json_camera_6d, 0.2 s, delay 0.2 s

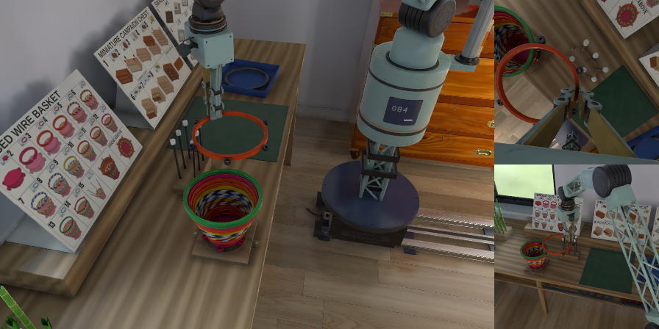R -94 -155 1086, 1 74 67, -49 -58 65, 9. Base. Camera 859, 0 -75 -66
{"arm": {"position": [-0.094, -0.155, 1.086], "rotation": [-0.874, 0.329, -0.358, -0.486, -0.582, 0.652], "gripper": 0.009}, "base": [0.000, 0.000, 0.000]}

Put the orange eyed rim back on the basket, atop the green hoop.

{"arm": {"position": [-0.092, -0.089, 1.013], "rotation": [-0.921, 0.261, -0.289, -0.390, -0.601, 0.698], "gripper": 0.000}, "base": [0.000, 0.000, 0.000]}
